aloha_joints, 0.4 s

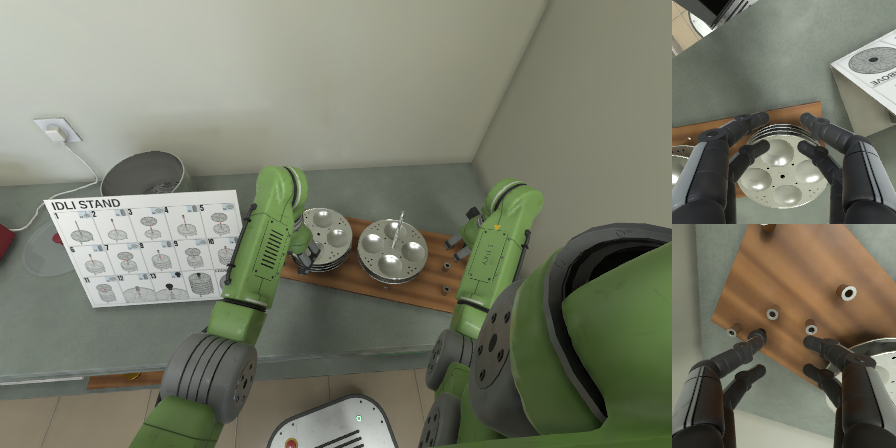R joints 44 -21 54 77 141 122 -3, 386 -476 105, 19 -10 -98, -11 99 -12, 44, tips 18 -30 147, 18 30 147, -18 30 146, -18 -30 147. L joints -32 1 62 41 130 134 28, 477 -48 129, -3 3 -100, 69 72 0, 33, tips 18 25 146, 18 -24 147, -18 -24 146, -18 25 147. Torso joints 770. Base. Camera 101 -25 806, 54 -18 -82, -32 -95 0
[-0.557, 0.015, 1.081, 0.717, 2.264, 2.343, 0.493, 0.26, 0.018, 0.025, 0.146, 0.018, -0.024, 0.147, -0.018, -0.024, 0.146, -0.018, 0.025, 0.147, 0.775, -0.373, 0.951, 1.350, 2.468, 2.131, -0.045, 0.35, 0.018, -0.030, 0.147, 0.018, 0.030, 0.147, -0.018, 0.030, 0.146, -0.018, -0.030, 0.147, 0.770, 0.000, 0.000, 0.000]

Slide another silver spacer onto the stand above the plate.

[-0.558, 0.015, 1.081, 0.717, 2.265, 2.343, 0.493, 0.27, 0.018, 0.025, 0.146, 0.018, -0.025, 0.146, -0.018, -0.024, 0.146, -0.018, 0.024, 0.147, 0.838, -0.402, 0.904, 1.439, 2.508, 2.104, 0.227, 0.35, 0.018, -0.030, 0.147, 0.018, 0.030, 0.147, -0.018, 0.031, 0.146, -0.018, -0.031, 0.147, 0.770, 0.000, 0.000, 0.000]
